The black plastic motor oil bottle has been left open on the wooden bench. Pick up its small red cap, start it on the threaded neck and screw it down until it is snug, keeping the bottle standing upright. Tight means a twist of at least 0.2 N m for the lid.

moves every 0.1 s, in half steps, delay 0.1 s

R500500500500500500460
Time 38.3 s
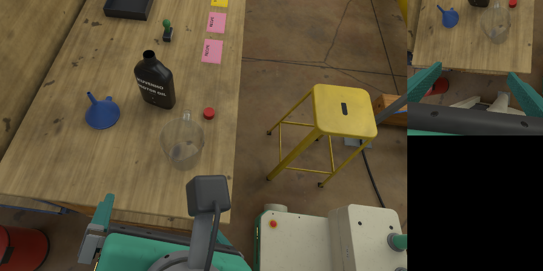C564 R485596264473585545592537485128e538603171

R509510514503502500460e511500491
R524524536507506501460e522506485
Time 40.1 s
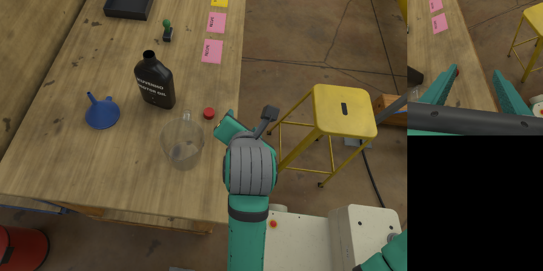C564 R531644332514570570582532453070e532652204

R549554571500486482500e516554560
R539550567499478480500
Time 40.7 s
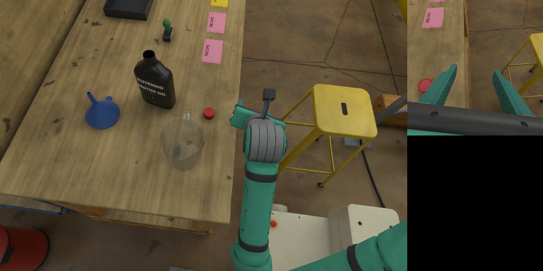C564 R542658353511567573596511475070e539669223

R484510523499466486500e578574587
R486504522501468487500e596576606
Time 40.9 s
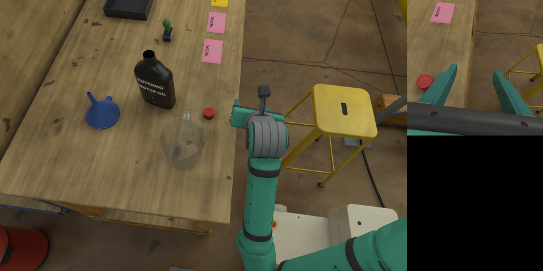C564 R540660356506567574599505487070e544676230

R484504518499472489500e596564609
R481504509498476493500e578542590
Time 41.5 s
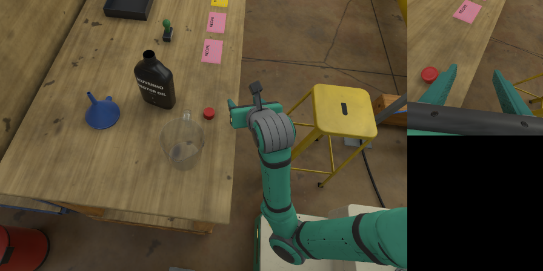C564 R535661360493567574599494515070e570691259

R493500505500490500500e524506527
R492500503500492500500e520504526
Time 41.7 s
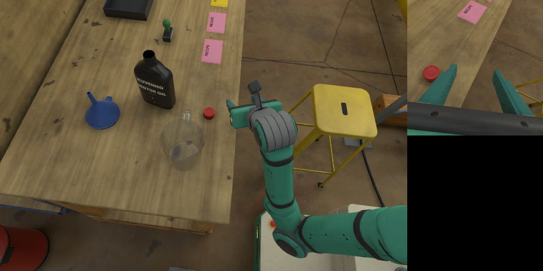C564 R534661360491567573598492520070e573692263

R492498503500492497500e517502526
R492500503500490497500e518502525
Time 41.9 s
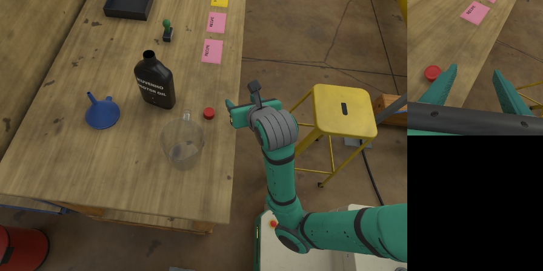C564 R533661361489568573597492522070e576693266

R492500503501490499500e520502523
R493498502500492500500e518502522
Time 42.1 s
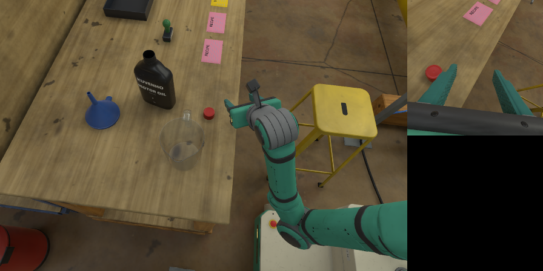C564 R532661361487568573596491526070e577693268

R493500502499492499500e517500523
R493500502500490497500e518500522
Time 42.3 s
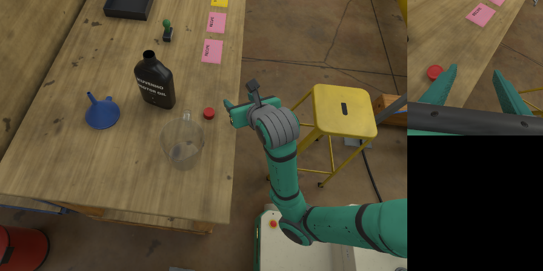C564 R532661361485568572595490528070e579693271

R493500502501490499500e519500520
R493500502500492500500e518500519
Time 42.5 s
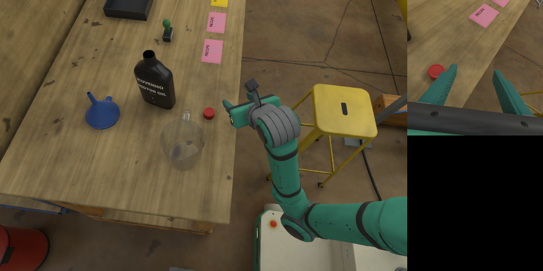C564 R531661361484568572594489532070e581693273

R492498500499492499500e515500522
R492498500500490497500e515498522
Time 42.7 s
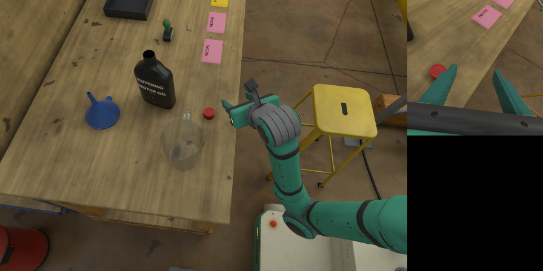C564 R530661361482568571593489535070e583693275

R493500502500490497500e517498520
R493500502500490500500e517498520
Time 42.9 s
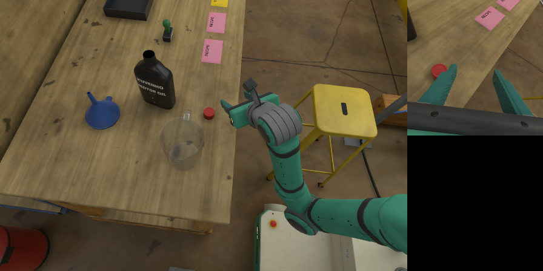C564 R529661362480568570592488538070e585693278

R490498502500492500500e517498520
R490498502500490497500e517496523
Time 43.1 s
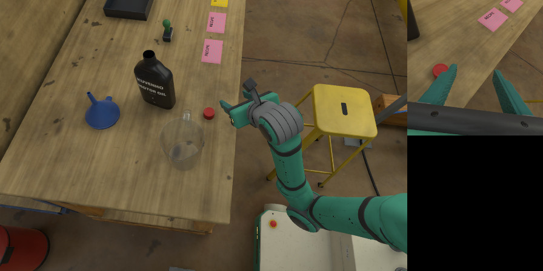C564 R528661362478568570590487541070e587693280

R489500501500486497500e521496530
R486498501499484499500e529494534
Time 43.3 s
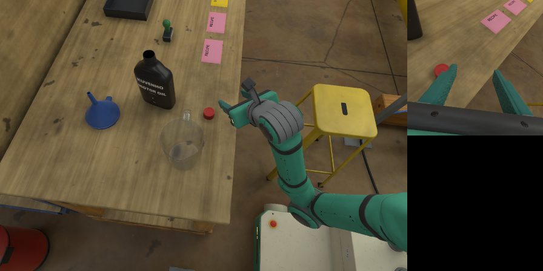C564 R527661362476568569588486545070e589692283

R485498502499482499500e529492540
R483498501498478496500e533490541
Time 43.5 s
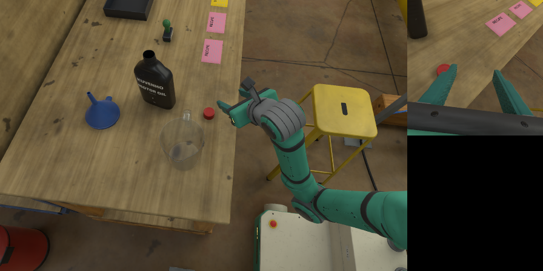C564 R525660362472569567585486550070e592692286

R479496500498472496500e545484554
R474496498497464497500e557478565
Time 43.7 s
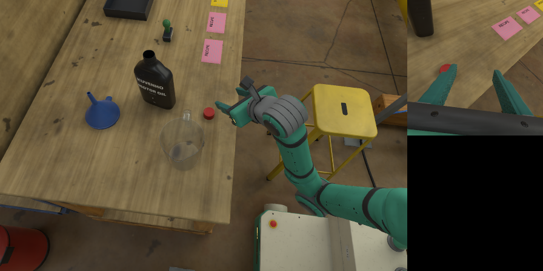C564 R523660362467569564580484558070e595691291

R476498497496462499500e566472568
R477498493494460500500e570468569
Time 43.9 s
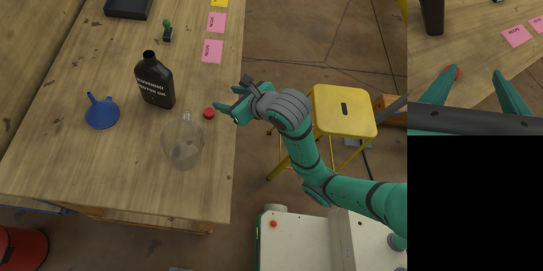C564 R520660362459570558571484569070e601688298

R480498493493460499500e573460569
R484498491492462500500e579452571
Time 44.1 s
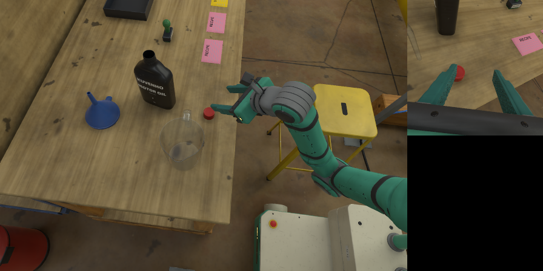C564 R518660361452571551560485579070e609685305

R488498489490462502500e588442569
R491496489490462502500e596428573
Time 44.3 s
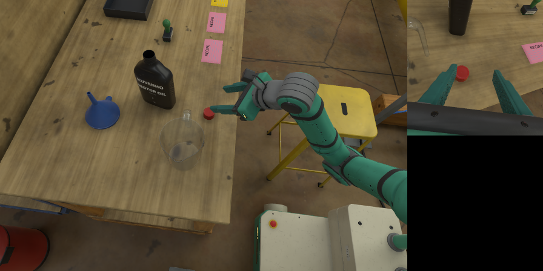C564 R516660360446573541548487587070e617680313

R492496490490464502500e598414573
R495498490490466502500e598398573
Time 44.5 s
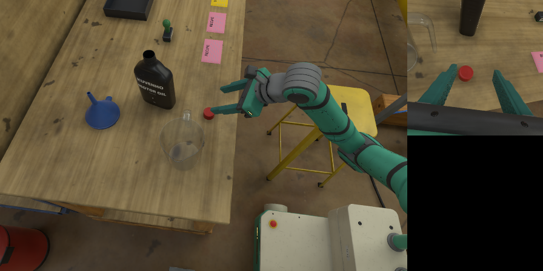C564 R516660359441574531536490593070e628672321

R497496492490472502500e591386569
R497496494490476502500e577382561
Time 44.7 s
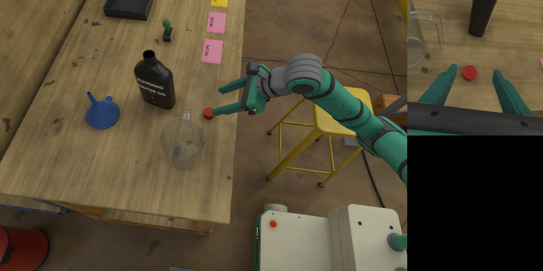C564 R516660358438575522525493597070e639661329

R495496493493478502500e568370559
R495494493494480503500e561352558
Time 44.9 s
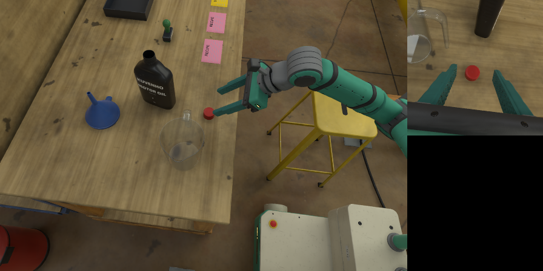C564 R515660357436576514517496598070e647648336

R493494493494482503500e547338556
R494494497494486503500e531340547
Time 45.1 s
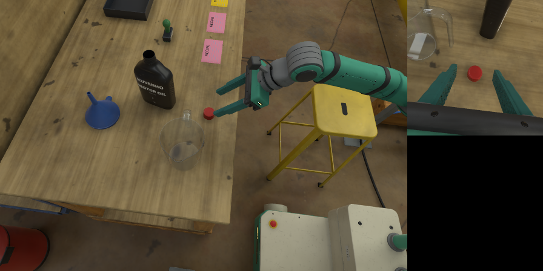C564 R515660356435576508510498599070e654632342

Re514400526
R497494500
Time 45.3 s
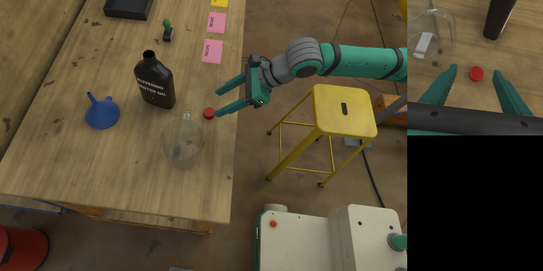C564 R515660356435576504506500600070e658614348

hold
hold
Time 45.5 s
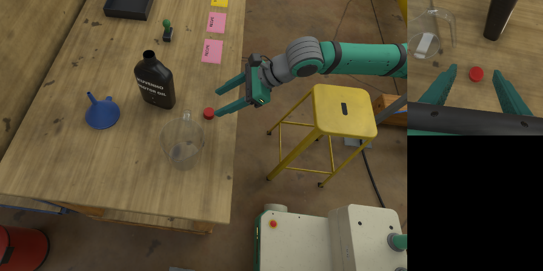C564 R515660356434575504506500600070e658610348

hold
R497498500
R496498499
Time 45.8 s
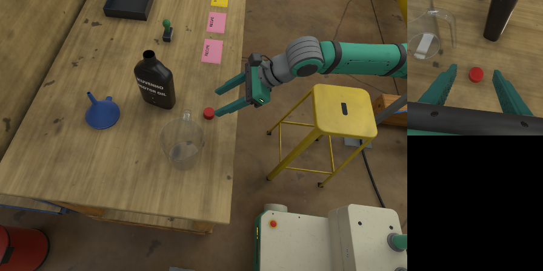C564 R515660356434575504506500600070e658610348

R496498499
hold
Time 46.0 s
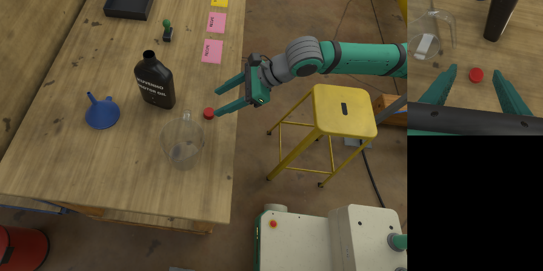C564 R514660356434575504506500600070e658610348

hold
R496504502
R490512505500498500500e490492508
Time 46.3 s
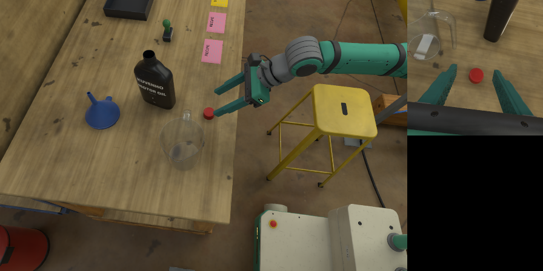C564 R514660356434575504506500600070e658610349

R486522506e485480513
R482530508500498500500e481476518
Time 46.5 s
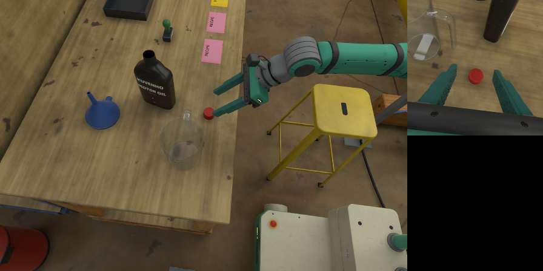C564 R513661357434575503505500600070e657610349

R481536507500496500500e478476518
R481540507e475478518
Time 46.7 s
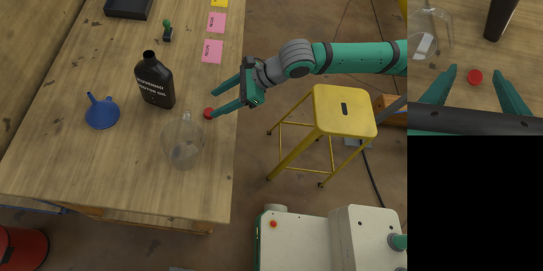C564 R511664358434575503504500600070e655607351

R485542505500498500500e478482515
R487542502500496500500e479484514
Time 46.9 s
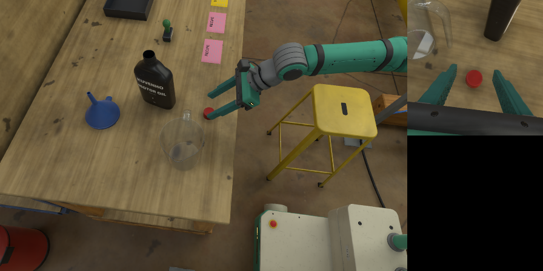C564 R509669358434575502503500600070e652604353

R490538502e482488511
R493530499500498500500e485492508
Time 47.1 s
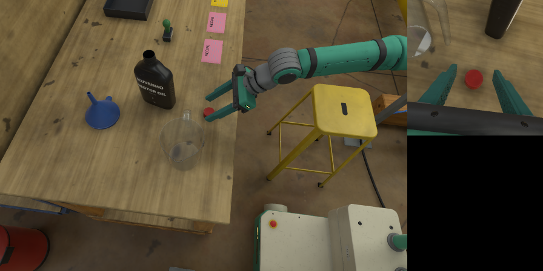C564 R508674359434575501502500600070e650603355

R497518500e490488508
R499508501e492484506
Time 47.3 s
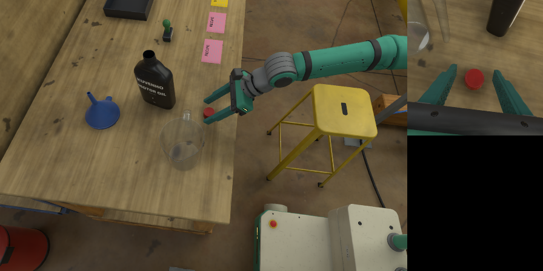C564 R507677358434575500501500600070e648602356

Re496488504
hold
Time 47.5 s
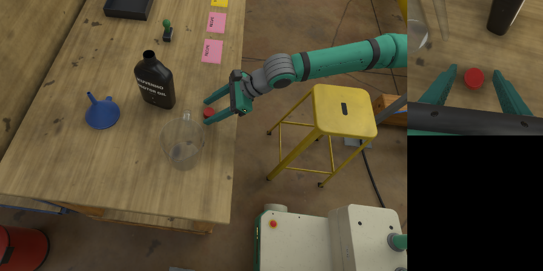C564 R507678359434575500501500600070e647600357

hold
R499500499500500500460
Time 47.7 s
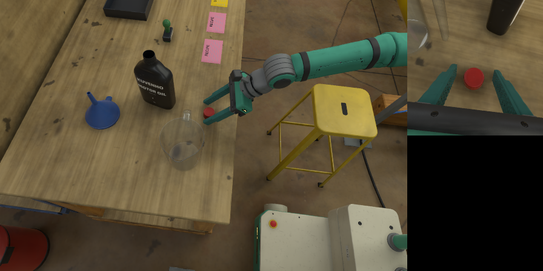C564 R507678359434575500501500600070e647599357

R499500499500500500460
R500500500500500500475
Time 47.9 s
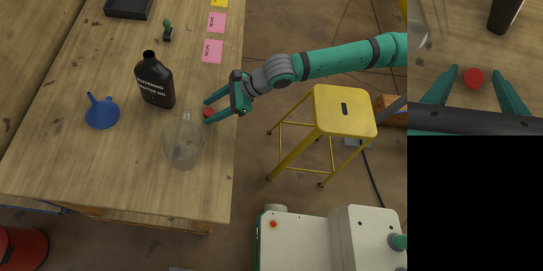C564 R507678359434575500501500600053e647600357

hold
hold
hold
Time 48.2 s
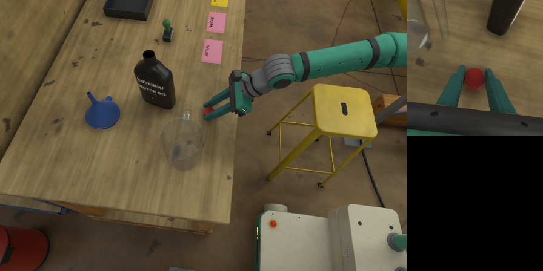C564 R507678359434575500501500600039e647600357

hold
hold
R503500500
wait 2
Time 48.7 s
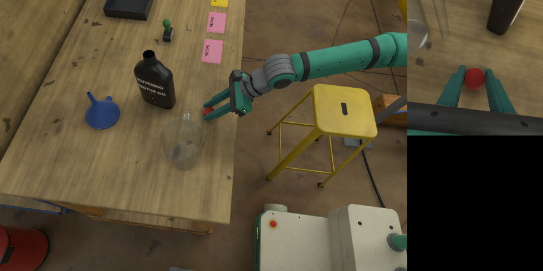C564 R507678359434575500501500600039e647600357

hold
R500486500500502500500e496478504
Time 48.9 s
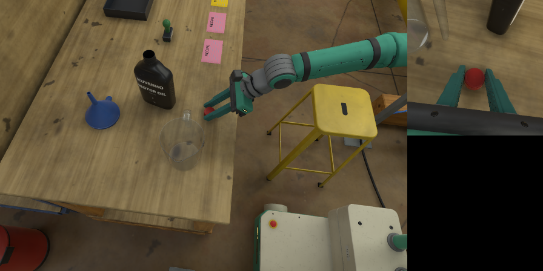C564 R507678359434575500501500600039e647600357

R499468501500506500500e499468504
R497442503501514499500
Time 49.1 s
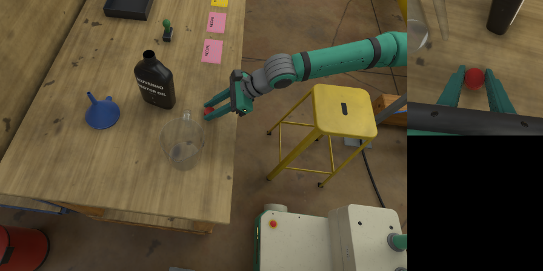C564 R507677359434575501501500600039e647598357

R497418503500520500500
R496404504500522500500
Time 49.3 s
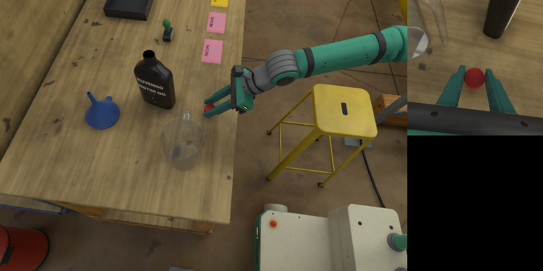C564 R507671359435575504506500600039e647594357

R493400505500522500500
R489400503500524500500
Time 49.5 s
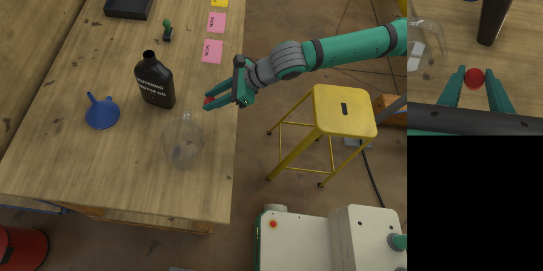C564 R507660359435575510515500599039e648590357

R485402502500524500500
R479404502500524500500
